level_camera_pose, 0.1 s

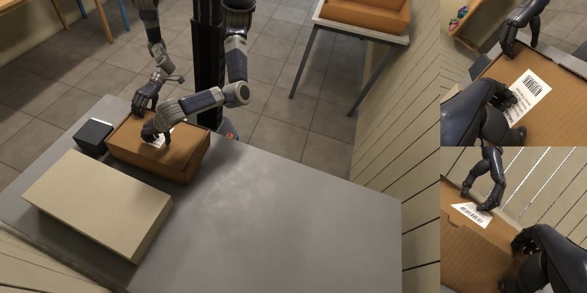R -288 773 725, -23 80 -56, -30 -60 -74, 61, tips 15 9 125, 21 84 125, 4 84 125, -12 85 121, -28 87 109. L -197 742 566, 7 100 -5, 82 -8 -56, 43, tips 15 -19 124, 21 -77 126, 3 -77 126, -12 -75 122, -27 -77 109. Base. Camera 1642, 3 81 59, 100 -4 0
R428693431477580444470440426061t500500500i500500500m500500500r500500500l500500500 L451686392507600495582492444043t500500500i500500500m500500500r500500500l500500500 B500500500

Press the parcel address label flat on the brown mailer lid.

R428695431478581446469441425045m500491499 L452687394508600495582491444046m500495502
